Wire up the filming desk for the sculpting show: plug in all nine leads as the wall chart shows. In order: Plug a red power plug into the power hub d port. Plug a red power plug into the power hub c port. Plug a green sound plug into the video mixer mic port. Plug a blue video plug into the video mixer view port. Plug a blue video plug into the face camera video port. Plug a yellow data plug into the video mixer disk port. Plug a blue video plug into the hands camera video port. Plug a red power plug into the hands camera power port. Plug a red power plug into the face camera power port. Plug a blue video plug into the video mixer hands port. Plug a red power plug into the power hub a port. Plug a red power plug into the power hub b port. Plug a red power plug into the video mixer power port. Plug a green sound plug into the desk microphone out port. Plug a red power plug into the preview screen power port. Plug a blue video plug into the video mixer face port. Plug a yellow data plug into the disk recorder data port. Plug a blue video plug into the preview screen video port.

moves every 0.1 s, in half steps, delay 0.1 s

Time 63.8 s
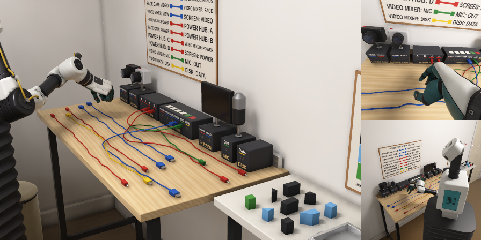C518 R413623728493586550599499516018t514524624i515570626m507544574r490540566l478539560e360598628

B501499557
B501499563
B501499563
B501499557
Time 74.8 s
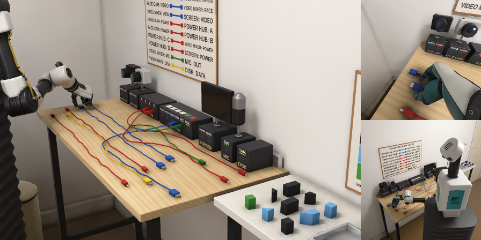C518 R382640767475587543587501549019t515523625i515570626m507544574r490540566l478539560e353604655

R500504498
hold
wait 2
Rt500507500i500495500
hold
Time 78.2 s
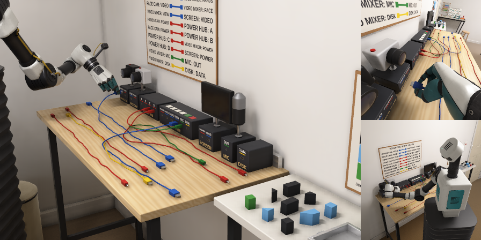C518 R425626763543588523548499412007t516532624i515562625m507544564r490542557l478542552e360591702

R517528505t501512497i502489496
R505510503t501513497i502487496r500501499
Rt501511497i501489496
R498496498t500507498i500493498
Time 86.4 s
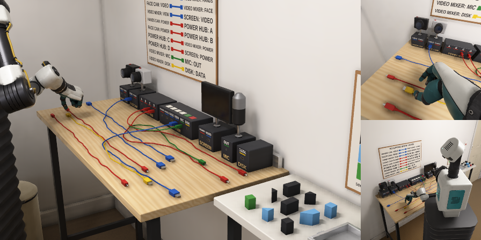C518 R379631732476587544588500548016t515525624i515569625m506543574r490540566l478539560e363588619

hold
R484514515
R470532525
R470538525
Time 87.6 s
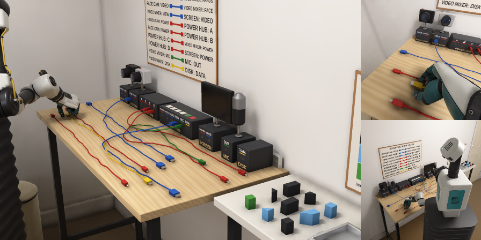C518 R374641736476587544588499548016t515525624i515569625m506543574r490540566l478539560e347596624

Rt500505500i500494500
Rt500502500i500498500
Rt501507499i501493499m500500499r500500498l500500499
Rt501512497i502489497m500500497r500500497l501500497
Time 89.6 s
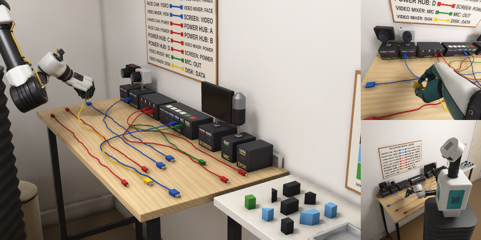C518 R397620731499587549600500502004t515533624i516560625m507544564r490541557l478541552e370590627

hold
R498498502
Rm500501499r500501499 B495499496
B483497485
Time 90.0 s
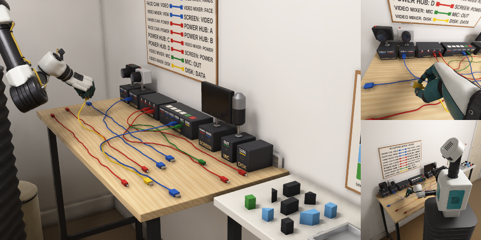C518 R397620731499587549600500501005t515533624i516560625m507544563r490542556l478542551e370590628

B469494472
B458493462
B453492458
B456492461
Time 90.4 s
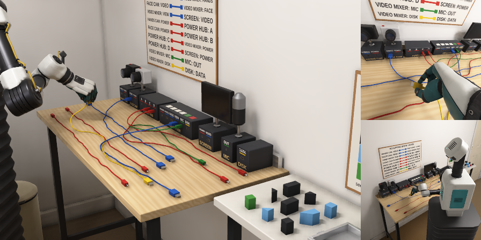C518 R402621712503587549600500494005t515533624i516560625m507545562r490543556l478542551e369589609

B463493467
R498500514500500500500 B476496478
R499500516
hold
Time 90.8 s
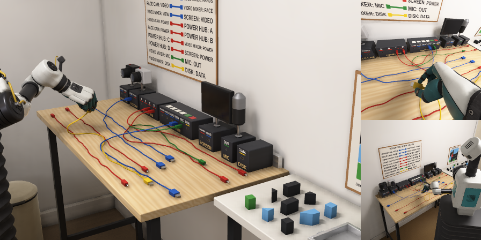C518 R407620681508587549599500484005t515533624i516560625m507545562r490543556l478542551e363591586

hold
hold
hold
hold
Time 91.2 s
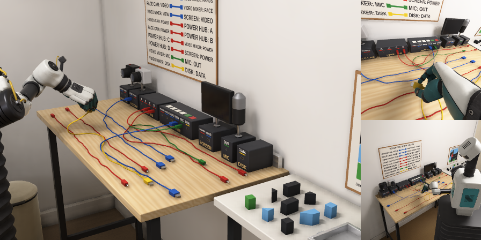C518 R408621684508587548599500484005t515533624i516560625m507545562r490543556l478542551e364590586

hold
hold
hold
R525492494500516500500
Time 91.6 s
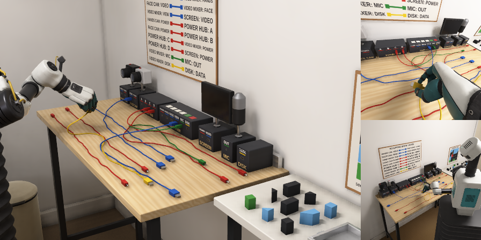C518 R407620683508587549599500484005t515533624i516560625m507545562r490543556l478542551e364590585

R553486479500532500500
R582484468498544500500
R599486463498554500500
R611488461498558500500
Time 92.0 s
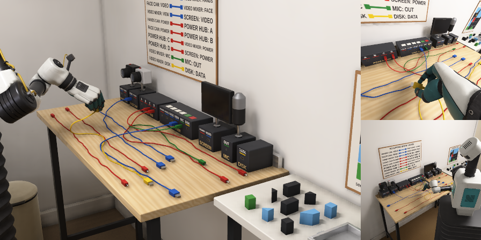C518 R421618677519587545592501460005t515533624i516560625m507545562r490543556l478542551e383579587

R615492460498558500500t502513496r500501500
R618496457498556498500
R618500457498550498500
R617506460498544500500
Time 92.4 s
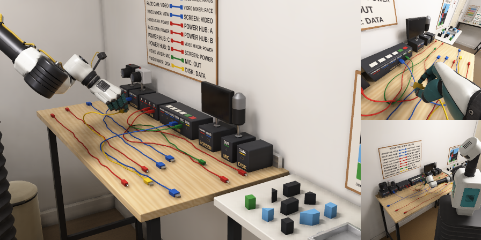C518 R444618669534587535571500430005t516533624i516560625m507545562r490543556l478542551e398566592

R617510462500538500500
R617518462500524500500
R618528464
R605536472500502498500
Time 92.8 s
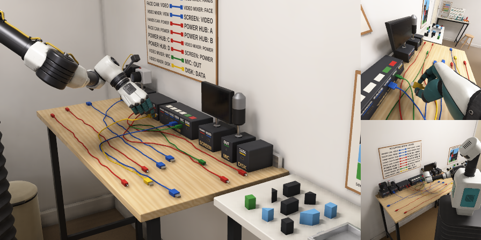C518 R473621659542588524549501413005t516533624i516560625m507545562r490543556l478542551e403565601

R584542483
R556544496
R533540504498498498500
R513524506
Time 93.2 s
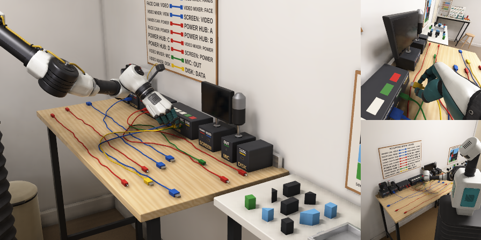C518 R490630656542588524548501412005t516533624i516560625m507545562r490543556l478542551e399575613

hold
R494500503
hold
hold
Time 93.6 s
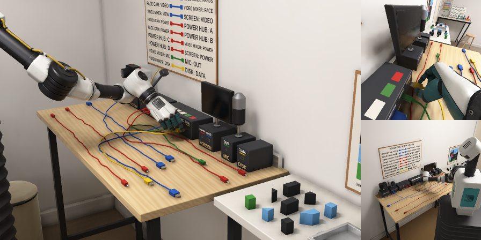C518 R491633656542588523549500413005t516533624i516560625m507545562r490543556l478542551e398576614

hold
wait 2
R498494498
R497494496
hold
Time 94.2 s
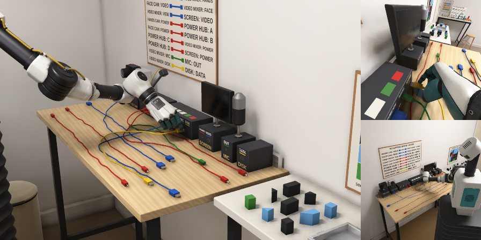C518 R491633656542587524549500413005t516533624i516560625m507545562r490543556l478542551e398576614

hold
hold
R502496502500502500500
R505498503500504500500
R505498503
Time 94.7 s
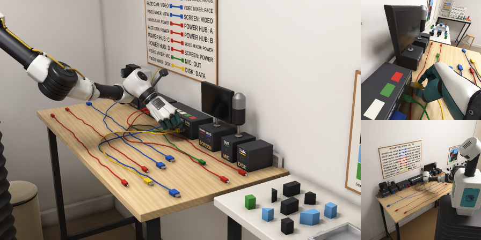C518 R492633656543587523548500413005t516533624i516560625m507545562r490543556l478542551e398576614

R502496502
R503496504
R503496504
R503496504
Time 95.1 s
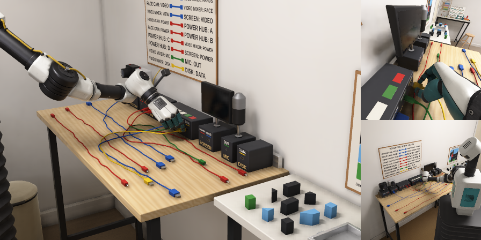C518 R493633657543587523547500412005t516533624i516560625m507545562r490543556l478542551e398577617

R503496504
hold
R500496502500500500500
hold
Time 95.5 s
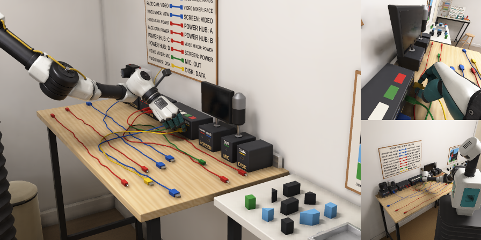C518 R494633657543588523547500412005t515533624i516560625m507545562r490543556l478542551e398577619

hold
hold
R501496504500504500500t503520493i503481493m500500501
R503496508500510500500t504527488i504474488
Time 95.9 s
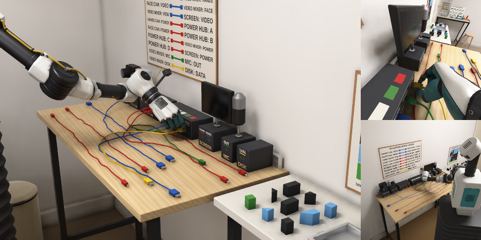C518 R494633657543588522546500411004t515533624i516560625m507545562r490543556l478542551e398577620

R506496511500512500500t505528488i505474488
R506498513500510498500i504472487
R509498515500506498500
R510498512
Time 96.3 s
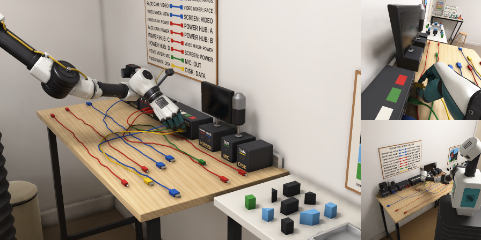C518 R495633658544588518539499408003t513535623i516561625m507545563r490543556l478542551e397578628

R513496514502500500500
R513498514
R511498514t509525489i505471486m500500499
hold
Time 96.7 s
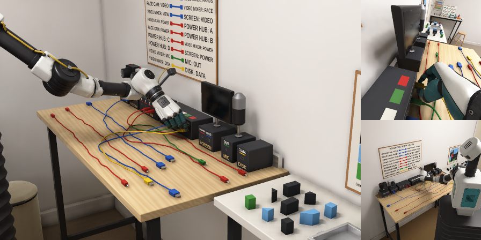C518 R496633659544588518539500408002t511536622i516561625m507545563r490543556l478542551e398578631

Rt507526489
hold
hold
R501498504t504515495i503483494
R494496501t501501500i500498500
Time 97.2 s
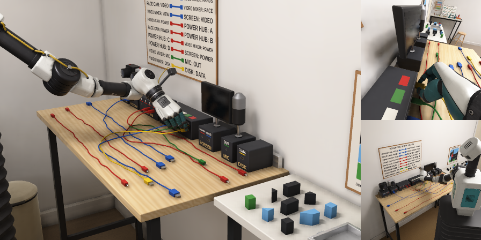C518 R496633659544588518539500408003t511536623i515561625m507545562r490543556l478542551e398578631

R494496501t500498500i500502500
R490494504t500496500i500503500
R475474508t501491500i500507499m500500502r500499502l500499501
R454452518500496500500t503491501i500507499m500500504r500498503l500498504
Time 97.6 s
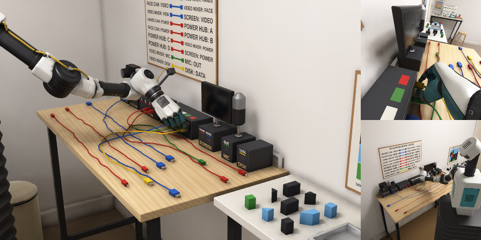C518 R495632659544588519539500408009t511532623i515566626m507545562r490543556l478542551e398578628

R432444540500482500500t503493501i500504499m500499506r500498507l500499503
R416450563500468500500i500501500m499500506r500500504l501499505
R408460579500462500500m499500506r500500503
R410472589500458500500t501499501m500499505r500500502l500500503
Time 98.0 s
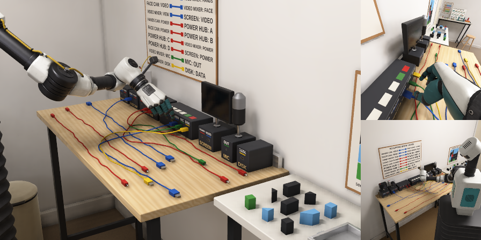C518 R478621672541587527556500417019t514524624i515571625m506545570r490541562l478539557e397577614

R413478594500456500500m500500502r500500502l500500502
R415482596500458502500m500500502r500500502
R415484598502458502500m500500502l501500501
R415488598502456500500r500499501l501500501
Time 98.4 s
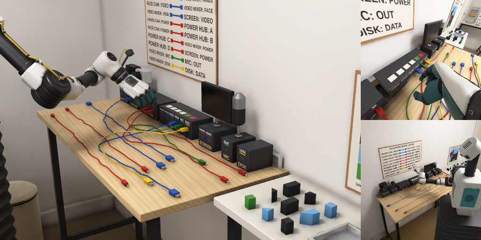C518 R459618692530588538579500438019t515523625i515571625m506544574r490541565l478539559e389586617

R415490598502456498500r500499501
R415492598502456500500
R416494600502456500500
R420494599500458500500
